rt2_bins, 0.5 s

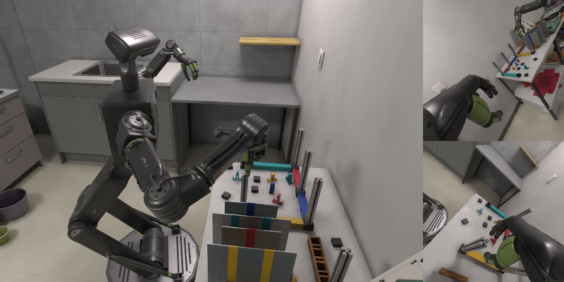R 410 -303 256, 2 -5 -100, 31 95 -4, 40, tips 15 19 124, 23 74 126, 6 74 125, -10 41 62, -21 39 56. L 284 477 336, 22 -27 -94, -60 72 -35, 36, tips 15 -21 124, 24 -73 125, 6 -73 126, -10 -41 66, -22 -39 60. Base. Camera 182 -1022 793, 12 86 -50, 99 -14 0

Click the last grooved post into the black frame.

0 156 71 134 112 113 61 152 128 128 128 128 128 128 128 128 128 128 128 131 127 128 131 128 128 128 128 128 128 158 128 128 128 128 128 128 128 128 128 128 128 128 128 128 128 128 128 128
